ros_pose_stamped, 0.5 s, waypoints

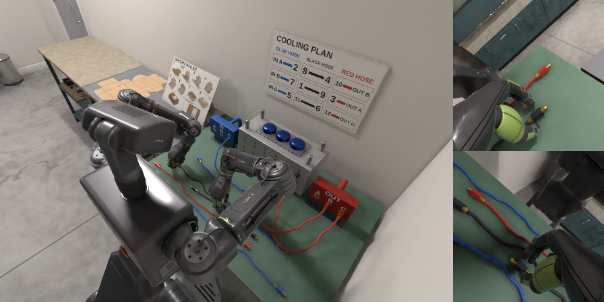R 342 -5 26, 7 -6 -100, -99 -15 -6, 17, tips 16 32 123, 23 64 125, 7 64 124, -10 40 65, -21 39 59. L 348 324 27, 7 6 -100, 98 -17 6, 30, tips 15 -24 124, 24 -70 126, 7 -70 125, -10 -41 66, -21 -39 59. Base. Camera -85 -413 922, 52 49 -70, 70 -72 2
right_pose: {position: {x: 0.3417, y: -0.0050, z: 0.0262}, orientation: {x: 0.757, y: -0.652, z: 0.048, w: 0.001}}
right_gripper: {position: 0.0171}
right_thumb: {thumb_x: 0.0156, thumb_y: 0.0320, thumb_z: 0.1233}
right_index: {index_x: 0.0233, index_y: 0.0644, index_z: 0.1246}
right_middle: {middle_x: 0.0065, middle_y: 0.0639, middle_z: 0.1241}
right_ring: {ring_x: -0.0098, ring_y: 0.0402, ring_z: 0.0651}
right_little: {little_x: -0.0212, little_y: 0.0394, little_z: 0.0585}
left_pose: {position: {x: 0.3481, y: 0.3238, z: 0.0269}, orientation: {x: -0.762, y: -0.646, z: -0.049, w: 0.001}}
left_gripper: {position: 0.0304}
left_thumb: {thumb_x: 0.0149, thumb_y: -0.0242, thumb_z: 0.1245}
left_index: {index_x: 0.0238, index_y: -0.0697, index_z: 0.1255}
left_middle: {middle_x: 0.0065, middle_y: -0.0696, middle_z: 0.1253}
left_ring: {ring_x: -0.0098, ring_y: -0.0405, ring_z: 0.0659}
left_little: {little_x: -0.0214, little_y: -0.0390, little_z: 0.0592}
base: {forward: 0.0000, left: 0.0000, turn_left: 0.000}

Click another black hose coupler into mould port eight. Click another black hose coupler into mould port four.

right_pose: {position: {x: 0.3407, y: -0.0055, z: 0.0110}, orientation: {x: 0.757, y: -0.652, z: 0.048, w: 0.001}}
right_gripper: {position: 0.0230}
right_thumb: {thumb_x: 0.0148, thumb_y: 0.0270, thumb_z: 0.1243}
right_index: {index_x: 0.0236, index_y: 0.0652, index_z: 0.1258}
right_middle: {middle_x: 0.0065, middle_y: 0.0659, middle_z: 0.1251}
right_ring: {ring_x: -0.0098, ring_y: 0.0402, ring_z: 0.0662}
right_little: {little_x: -0.0212, little_y: 0.0394, little_z: 0.0595}
left_pose: {position: {x: 0.3480, y: 0.3236, z: 0.0123}, orientation: {x: -0.762, y: -0.646, z: -0.049, w: 0.000}}
left_gripper: {position: 0.0303}
left_thumb: {thumb_x: 0.0148, thumb_y: -0.0243, thumb_z: 0.1245}
left_index: {index_x: 0.0246, index_y: -0.0697, index_z: 0.1255}
left_middle: {middle_x: 0.0066, middle_y: -0.0695, middle_z: 0.1252}
left_ring: {ring_x: -0.0098, ring_y: -0.0403, ring_z: 0.0659}
left_little: {little_x: -0.0212, little_y: -0.0391, little_z: 0.0594}
base: {forward: -0.0001, left: 0.0000, turn_left: 0.000}
